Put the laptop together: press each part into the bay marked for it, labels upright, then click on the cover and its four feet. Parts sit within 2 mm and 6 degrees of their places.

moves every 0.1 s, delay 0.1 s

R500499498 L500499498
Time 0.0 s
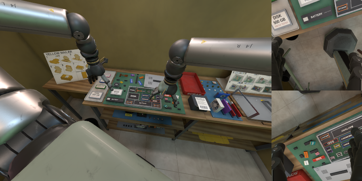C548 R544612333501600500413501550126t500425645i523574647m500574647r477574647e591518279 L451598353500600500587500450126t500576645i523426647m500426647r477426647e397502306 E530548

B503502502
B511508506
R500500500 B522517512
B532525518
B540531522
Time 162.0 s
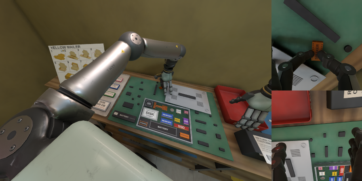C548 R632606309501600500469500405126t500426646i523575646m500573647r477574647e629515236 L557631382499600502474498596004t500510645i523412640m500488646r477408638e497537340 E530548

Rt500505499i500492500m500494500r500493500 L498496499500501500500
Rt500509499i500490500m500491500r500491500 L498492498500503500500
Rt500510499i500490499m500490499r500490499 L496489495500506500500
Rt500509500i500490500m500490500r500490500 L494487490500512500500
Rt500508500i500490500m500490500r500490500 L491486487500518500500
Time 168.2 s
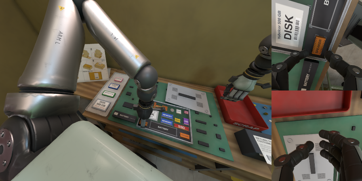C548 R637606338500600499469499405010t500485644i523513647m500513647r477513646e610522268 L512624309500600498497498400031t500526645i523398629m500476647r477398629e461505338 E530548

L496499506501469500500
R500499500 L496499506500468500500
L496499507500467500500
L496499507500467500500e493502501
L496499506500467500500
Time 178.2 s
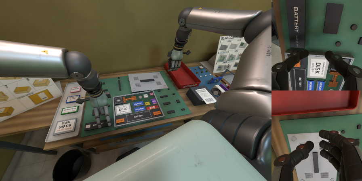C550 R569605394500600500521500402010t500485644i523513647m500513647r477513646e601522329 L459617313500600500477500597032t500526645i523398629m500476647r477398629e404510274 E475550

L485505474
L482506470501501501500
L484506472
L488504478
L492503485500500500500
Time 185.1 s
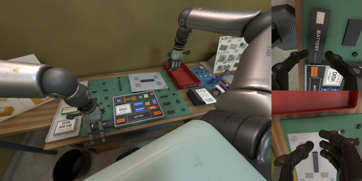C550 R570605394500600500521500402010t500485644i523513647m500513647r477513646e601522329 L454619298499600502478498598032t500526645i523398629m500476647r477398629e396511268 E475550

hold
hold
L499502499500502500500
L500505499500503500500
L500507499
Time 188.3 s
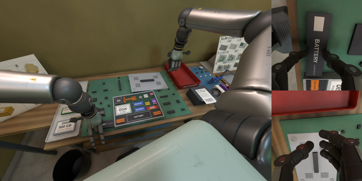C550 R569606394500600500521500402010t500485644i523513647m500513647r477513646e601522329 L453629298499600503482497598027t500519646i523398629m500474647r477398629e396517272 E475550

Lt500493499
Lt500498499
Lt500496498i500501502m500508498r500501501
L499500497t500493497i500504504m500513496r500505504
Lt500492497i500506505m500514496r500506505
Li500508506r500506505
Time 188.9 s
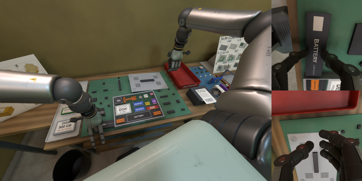C550 R569606394500600500521500402010t500485644i523513647m500513647r477513646e601522329 L453629297499600502482498598023t500516645i523400631m500476646r477400632e396517272 E475550

Li500508506r500506505
Li500505503r500506505
Lr500507505
hold
hold
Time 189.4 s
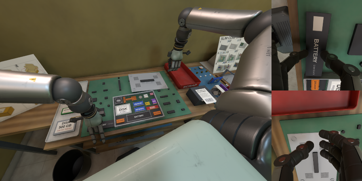C550 R569606394500600500521500402010t500485644i523513647m500513647r477513646e601522329 L453629297499600502482498598023t500516645i523414642m500476646r477409639e396517272 E475550

L500498499i500497498r500503502
L499496499
L499492499
L499489498
L499488499
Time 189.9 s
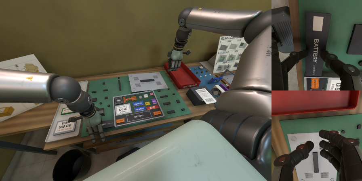C550 R569605394500600500521500402010t500485644i523513647m500513647r477513646e601522329 L453626297499600502481498598023t500516645i523415643m500476646r477413641e395516271 E475550

L499487499
L500489499
L500491499
hold
hold
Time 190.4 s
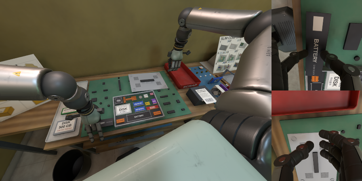C550 R569606394500600500521500402010t500485644i523513647m500513647r477513646e601522329 L453621297499600502481498598023t500516645i523415643m500476646r477413641e395513268 E475550

hold
L503499500
L508499501
L516500503500499500500
L524500505
L534500508e529500521
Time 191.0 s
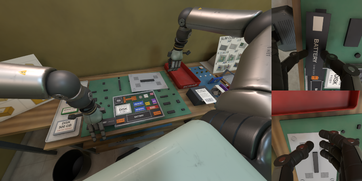C550 R570605394500600500521500402010t500485644i523513647m500513647r477513646e601522329 L458622299499600502481498598023t500516645i523415643m500476646r477413641e401513274 E475550

L541501509e536501524
L544501510e538503524
L545500511500499499500e540505522
L544501511e539505519
L544501510
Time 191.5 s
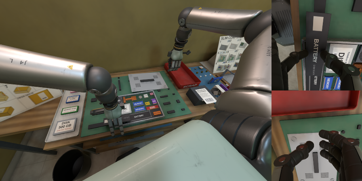C550 R569605394500600500521500402010t500485644i523513647m500513647r477513646e601522329 L481622305499600502480498598023t500516645i523415642m500476646r477413641e421514285 E475550

L545501510501499500500
L542500510
L535500508
L527500506500500499500
L518499504
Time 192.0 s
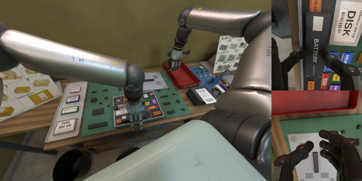C550 R569605394500600500521500402010t500485644i523513647m500513647r477513646e601522329 L503623311499600502479498598023t500516645i523415642m500476646r477413641e441518291 E475550

L510499502
L504502500
L501504499
L499503499
hold
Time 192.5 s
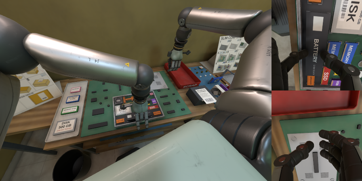C550 R569605394500600500521500402010t500485644i523513647m500513647r477513646e601522329 L507625312499600502479498598023t500516645i523415642m500476646r477413641e444519292 E475550

hold
hold
L500501499
L500504499
L499506499
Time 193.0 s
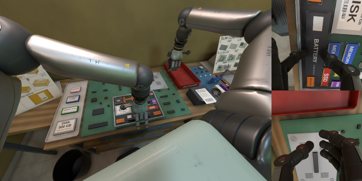C550 R569605394500600500521500402010t500485644i523513647m500513647r477513646e601522329 L507626312499600502479498598023t500516645i523415642m500476646r477413641e444520292 E475550

L499505499
L500504499
L499504499
L499505498
L499508498
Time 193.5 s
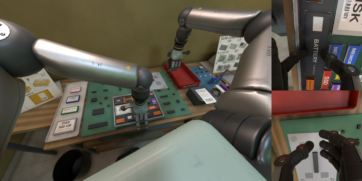C550 R569605394500600500521500402010t500485644i523513647m500513647r477513646e601522329 L508628313500600502479498598023t500516645i523415642m500475646r477413641e444522293 E475550

L499509499
L499511499
L499511498
hold
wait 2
R495500499 L499505498i500496497r500499499
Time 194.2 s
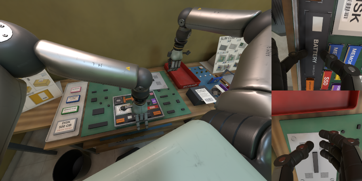C550 R569605394500600500521500402010t500485644i523513647m500513647r477513646e601522329 L508629313500600502479498598024t500516644i523414642m500475645r477413641e444522294 E475550

R489502498 L499499498500500500500t500497499m500510499r500495497e501497499
R480506496500500501500 L499496498t500505500i500489492m500504500r500492494
R472509495 L499494499t500510500i500482486m500500501r500491493
R461513493500501502500 L495490500t500511500r500491493
R452515492500501502500 L490487501t500508500i500489491r500491492
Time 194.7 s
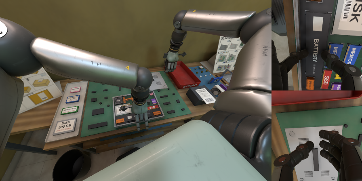C550 R559609393499600500521500402010t500485644i523513647m500513647r477513646e597523332 L507627313500600502479498598028t500521645i523405636m500476646r477405636e443520292 E475550

R448517492500501502500 L481486503t500504500
R450517493500501503500 L473488505
R458514494e479503511 L463489507
R467511494500501502500 L455488509r500499500
R477507495 L450488509499500500500r500500501
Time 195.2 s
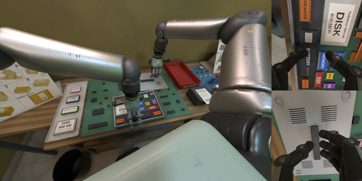C550 R534619389495600499519500402010t500485644i523513647m500513647r477513646e585525338 L493620316500600502479498598034t500527645i523398630m500475647r477398629e428515288 E475550

R487504497 L451489509r500500501
R495504499 L450488510e468491482
R499504499 L451488511e472490481
L450488511r500499499
L449488510r500498498
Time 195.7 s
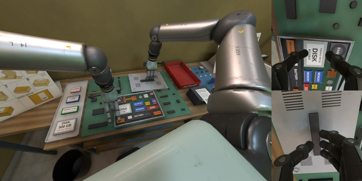C550 R529621389494600499519500402010t500485644i523513647m500513647r477513646e584526339 L466614322500600501479499598034t500527645i523398630m500475647r477399631e410510278 E475550

L448489510
L450489510499500501500
L451489510
L454490510
L461491508
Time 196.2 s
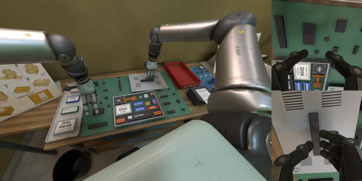C550 R529621389494600499519500402010t500485644i523513647m500513647r477513646e584527339 L438608328500600500479500598034t500527645i523398630m500475647r477399631e399508269 E475550

L468493506e495497493
L479495503e499497497
L488496501
L494497500
hold
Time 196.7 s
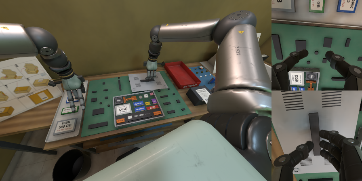C550 R529621389494600499519500402010t500485644i523513647m500513647r477513646e584527339 L426605331500600500479500598034t500527645i523398630m500475647r477399631e397507266 E475550

hold
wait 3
R499499499
R498499499
L500500499
hold
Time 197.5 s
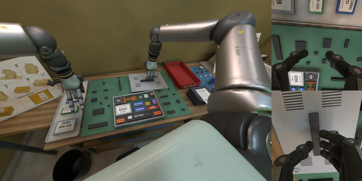C550 R529622389494600499519500402010t500485644i523513647m500513647r477513646e584527340 L426605331499600500479500598034t500527645i523398630m500475647r477399631e397507266 E475550

hold
R499504498
R499509498
R499511499
R498510499
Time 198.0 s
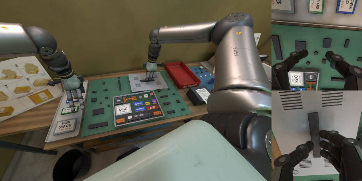C550 R528625389494600499519500402010t500485644i523513647m500513647r477513646e584528340 L426605331499600500479500598034t500527645i523398630m500475647r477399631e397507266 E475550

R498508499
R499506499
R500504498e499509503
R500502498e499509503
hold
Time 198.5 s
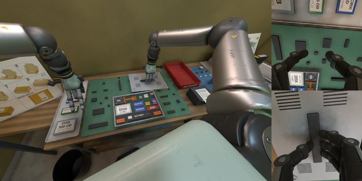C550 R528628389494600499519500402010t500485644i523513647m500513647r477513646e584532341 L426605331499600500479500598034t500527645i523398630m500475647r477399631e397507266 E475550

hold
Rt500500501
R500500499
Rt500501501i500498500m500498500r500499500
Rt500504500i500495500m500495500r500495500
Rt500505500i500494500
Rt500506500i500500499m500494500r500495500
Ri500501499m500494499r500494499
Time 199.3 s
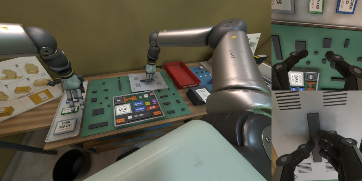C550 R528628389494600499519500402004t500488645i523511647m500510647r477510647e584532341 L426605331499600500479500598034t500527645i523398630m500475647r477399631e397507266 E475550

R500501499t500501499m500494499r500494499
R500501499t500504498i500498500m500497499r500498499
Rt500508496i500495499m500495498r500496498
R500500499t500513495i500493498m500494497r500494497
R500500499t500513494m500493497
hold
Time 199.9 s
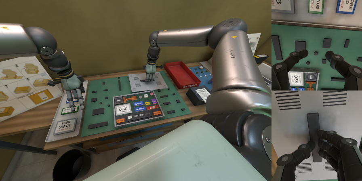C550 R528628389494600499519500402004t500488646i523510646m500510647r477510647e584532341 L426605331499600500479500598034t500527645i523398630m500475647r477399631e397507266 E475550

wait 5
R500498499 Lt500497500m500504500r500498498
R500496498 Lt500493500m500508500
R498491495 Lt500490500m500510500
R496487489 Lt500489500m500506500
R492486480501500499500 Lt500495500m500506500
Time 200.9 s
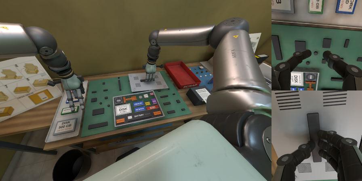C550 R527625387494600499519500402004t500488646i523509646m500510647r477510647e585530340 L426605331499600500479500598017t500518645i523398630m500484647r477400631e397507266 E475550

R489487471 Lt500495500m500505500
R486490459 Lt500498499m500505498r500498498
R483494450500500499500t500510496 Lt500494498i500502501m500509496r500501500
R482497449500499498500t500508497i500499500 Lt500498500i500499499m500501500r500497498
R484499458t500507497e493495501 Lt500499500i500499499m500502500r500497497
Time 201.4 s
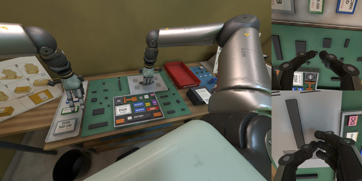C550 R520621365497600501520501402000t500494643i523505645m500507646r477504645e588528339 L426605331499600500479500598003t500513644i523401632m500492645r477402633e397507266 E475550

R491500479r500499500 Lt500497499i500500499m500506498r500499499
Rt500507497i500499500m500494498 Lt500500501i500496497m500498501r500496496
Lt500501501r500497498
R500499499500500500500t500505498i500501501m500495499r500501501 Li500496496r500497498
R501497501t500503499i500502501m500497499r500502501 Li500496497m500497501r500496496
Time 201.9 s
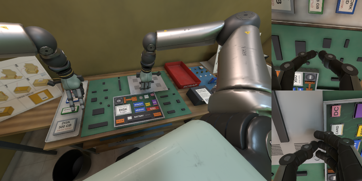C550 R517621360497600500520501402000t500495644i523504645m500508646r477503645e587527339 L426605331499600500479500598005t500513645i523400631m500490646r477400632e397507266 E475550

R502495504t500496500i500505501m500501500r500506501
R504495511t500491501i500508501m500505500r500509501 Lr500496497
R507497519t500491501i500507501m500505500r500508501 Li500499499
R510499527t500494501i500505501 Lr500497497
R512500534501500500500
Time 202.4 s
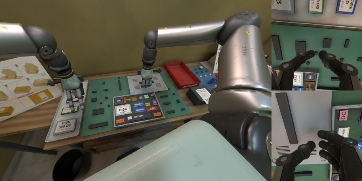C550 R521620369497600500520501402008t500486645i523512646m500513647r477512646e587527339 L426605331499600500479500598007t500513645i523397629m500489647r477398629e397507266 E475550

R511499532
R509499526
R507499518501501500500
R504500511
R501502505
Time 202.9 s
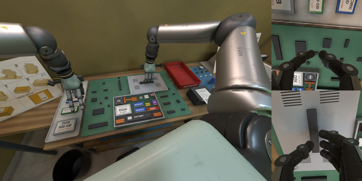C550 R525620382497600501519502402010t500485645i523513647m500513647r477513646e585528339 L426605331499600500479500598007t500513645i523397629m500489647r477397629e397507266 E475550

R500503500
R500502499
hold
hold
R500503498
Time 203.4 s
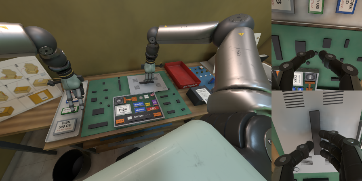C550 R525621383497600501519502402010t500485645i523513647m500513647r477513646e585528340 L426605331499600500479500598007t500513645i523397629m500489647r477397629e397507266 E475550

R500508499499500500500
R501511499
R501510499
R501508498
R500506498500500500500
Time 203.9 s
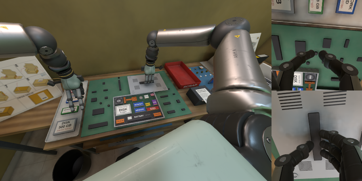C550 R526627383497600500519501402010t500485645i523513647m500513647r477513646e585531341 L426605331499600500479500598007t500513645i523397629m500489647r477397629e397507266 E475550

R499504499e494499502
R499502499
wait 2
Rt500501500m500498500
R500500499t500504500m500495500
R500499499m500499500
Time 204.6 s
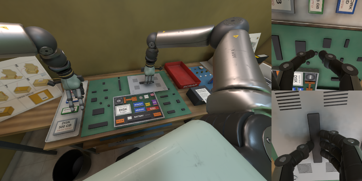C550 R526628383497600500519501402009t500486645i523513647m500513647r477513646e584531341 L426605331499600500479500598007t500513645i523397629m500489647r477397629e397507266 E475550

Rt500505500m500501500
Rt500505500
Rt500505500
Rt500501500i500499500m500498500
Rt500504498i500497499m500496499r500497499
Rt500508496i500494498m500493498r500495499
Rt500511495i500494498m500493497r500494498
hold
R500500498m500494498
R500498498
R500496498
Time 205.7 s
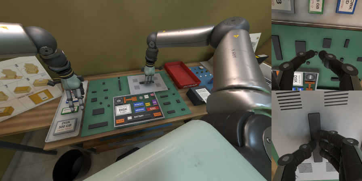C550 R526628383497600500519501402004t500490645i523512646m500512647r477512646e584530341 L426605331499600500479500598007t500513645i523397629m500489647r477397629e397507266 E475550

R500492499
R499488499
R499486499
R500485499
R500487499
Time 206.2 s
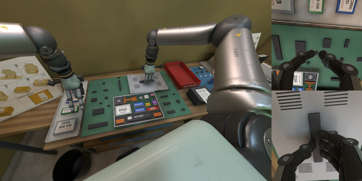C550 R526623383497600500519501402004t500490645i523512647m500512647r477512646e584528340 L426605331499600500479500598007t500513645i523397629m500489647r477397629e397507266 E475550

R500490499
R500494499
hold
hold
hold
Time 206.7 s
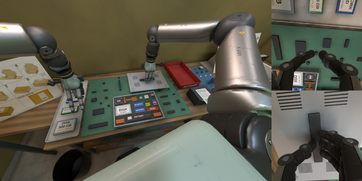C550 R526620383497600500519501402004t500490645i523512647m500512647r477512646e584527340 L426605331499600500479500598007t500513645i523397629m500489647r477397629e397507266 E475550

R498498494
R496498489
R493499482
R490499474500500499500
R487499464
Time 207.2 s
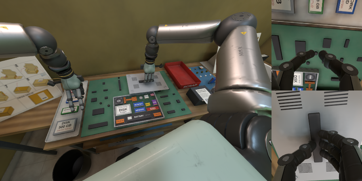C550 R523620376497600500519500402004t500490645i523512647m500512647r477512646e586527339 L426605331499600500479500598007t500513645i523397629m500489647r477397629e397507266 E475550

R484499456
R483500452500500499500e496496500
R483500451e493494501
R482499452
R482500452500500499500
